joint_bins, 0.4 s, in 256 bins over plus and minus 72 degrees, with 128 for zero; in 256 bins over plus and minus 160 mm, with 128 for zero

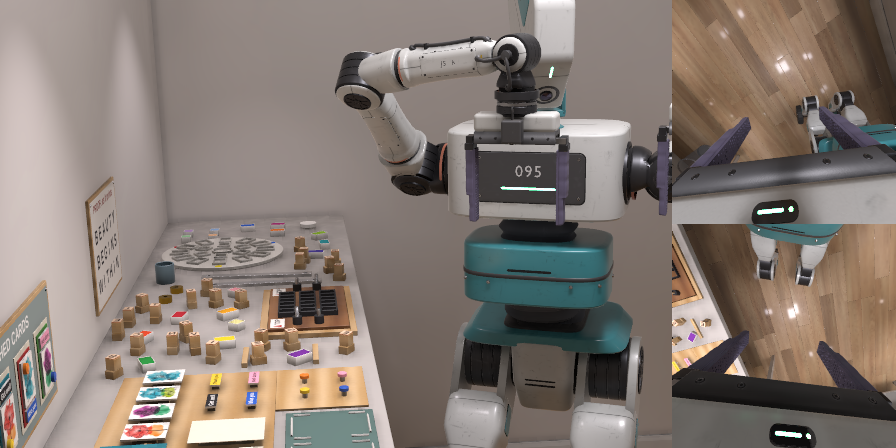R joints 129 8 -92 83 128 -97 77, 372 24 1064, 0 0 -100, 0 100 0, 128. L joints -1 125 33 114 -45 99 -141, 307 316 1072, 0 0 -100, 0 -100 0, 128. Torso joints 255. Base. Camera 1963 342 1422, -91 -36 -22, -36 93 -4

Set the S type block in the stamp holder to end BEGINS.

128 128 128 128 128 128 128 255 128 128 128 128 128 128 128 255 128 180 122 106
